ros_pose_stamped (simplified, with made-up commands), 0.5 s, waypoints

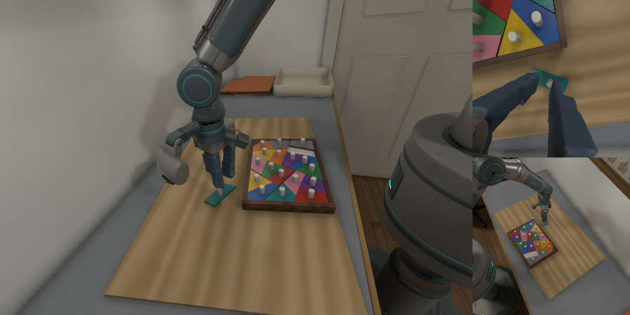R 520 325 64, 0 -1 -100, 0 100 -1, 23. Base. Camera 222 606 428, 52 -62 -59, -80 -59 -8
pose: {position: {x: 0.5202, y: 0.3248, z: 0.0638}, orientation: {x: 0.000, y: -1.000, z: 0.006, w: 0.000}}
gripper: {position: 0.0234}
base: {forward: 0.0000, left: 0.0000, turn_left: 0.000}

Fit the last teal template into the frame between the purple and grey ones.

pose: {position: {x: 0.5250, y: 0.3343, z: 0.0554}, orientation: {x: 0.001, y: -1.000, z: 0.002, w: -0.002}}
base: {forward: 0.0002, left: -0.0001, turn_left: 0.000}
